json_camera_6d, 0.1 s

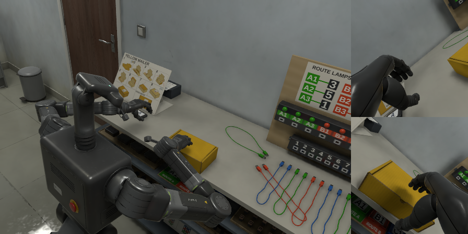R 17 159 1330, 13 60 79, 47 -73 49, 83, tips 15 -3 125, 21 96 125, 4 96 126, -13 97 122, -28 97 106. L -157 -9 1476, 40 53 75, -69 71 -13, 42, tips 15 -19 124, 21 -75 125, 4 -75 125, -12 -76 122, -28 -78 109. Base. Camera 1805, 7 -84 -54
{"right": {"position": [0.017, 0.159, 1.330], "rotation": [-0.872, -0.310, 0.378, 0.473, -0.733, 0.488], "gripper": 0.083, "thumb": [0.015, -0.003, 0.125], "index": [0.021, 0.096, 0.125], "middle": [0.004, 0.096, 0.126], "ring": [-0.013, 0.097, 0.122], "little": [-0.028, 0.097, 0.106]}, "left": {"position": [-0.157, -0.009, 1.476], "rotation": [0.604, 0.464, -0.648, -0.690, 0.712, -0.133], "gripper": 0.042, "thumb": [0.015, -0.019, 0.124], "index": [0.021, -0.075, 0.125], "middle": [0.004, -0.075, 0.125], "ring": [-0.012, -0.076, 0.122], "little": [-0.028, -0.078, 0.109]}, "base": [0.000, 0.000, 0.000]}

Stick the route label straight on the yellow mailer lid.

{"right": {"position": [0.018, 0.158, 1.329], "rotation": [-0.873, -0.310, 0.378, 0.472, -0.732, 0.490], "gripper": 0.085, "thumb": [0.015, -0.004, 0.125], "index": [0.021, 0.097, 0.126], "middle": [0.004, 0.097, 0.126], "ring": [-0.013, 0.098, 0.122], "little": [-0.028, 0.098, 0.106]}, "left": {"position": [-0.156, -0.009, 1.475], "rotation": [0.604, 0.465, -0.648, -0.690, 0.712, -0.133], "gripper": 0.042, "thumb": [0.015, -0.018, 0.124], "index": [0.021, -0.076, 0.125], "middle": [0.004, -0.075, 0.125], "ring": [-0.012, -0.077, 0.122], "little": [-0.027, -0.077, 0.109]}, "base": [0.000, 0.000, 0.000]}
